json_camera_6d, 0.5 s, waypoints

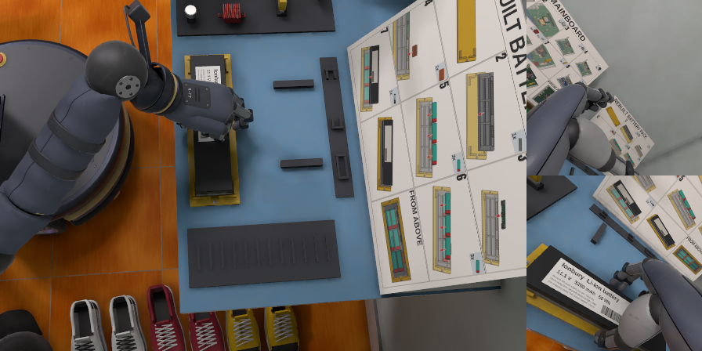R -83 -86 835, -4 30 95, 100 -4 6, 66, tips 14 6 124, 24 87 126, 7 87 125, -10 40 62, -22 39 56. L -86 -447 608, 49 83 -28, -87 44 -22, 96, tips 15 12 123, 21 -106 124, 4 -106 125, -13 -107 122, -28 -104 102. Base. Camera 808, 7 -28 -96
{"right": {"position": [-0.083, -0.086, 0.835], "rotation": [-0.058, -0.953, 0.296, 0.997, -0.042, 0.060], "gripper": 0.066, "thumb": [0.014, 0.006, 0.124], "index": [0.024, 0.087, 0.126], "middle": [0.007, 0.087, 0.125], "ring": [-0.010, 0.040, 0.062], "little": [-0.022, 0.039, 0.056]}, "left": {"position": [-0.086, -0.447, 0.608], "rotation": [0.059, -0.350, -0.935, -0.871, 0.440, -0.220], "gripper": 0.096, "thumb": [0.015, 0.012, 0.123], "index": [0.021, -0.106, 0.124], "middle": [0.004, -0.106, 0.125], "ring": [-0.013, -0.107, 0.122], "little": [-0.028, -0.104, 0.102]}, "base": [0.000, 0.000, 0.000]}

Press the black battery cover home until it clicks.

{"right": {"position": [-0.106, -0.091, 0.814], "rotation": [-0.069, -0.956, 0.285, 0.996, -0.049, 0.079], "gripper": 0.066, "thumb": [0.015, 0.006, 0.124], "index": [0.024, 0.088, 0.126], "middle": [0.007, 0.087, 0.125], "ring": [-0.010, 0.040, 0.066], "little": [-0.022, 0.039, 0.059]}, "left": {"position": [-0.086, -0.447, 0.608], "rotation": [0.059, -0.350, -0.935, -0.871, 0.440, -0.220], "gripper": 0.096, "thumb": [0.015, 0.012, 0.123], "index": [0.021, -0.106, 0.124], "middle": [0.004, -0.106, 0.125], "ring": [-0.013, -0.107, 0.122], "little": [-0.028, -0.104, 0.102]}, "base": [0.000, 0.000, 0.000]}
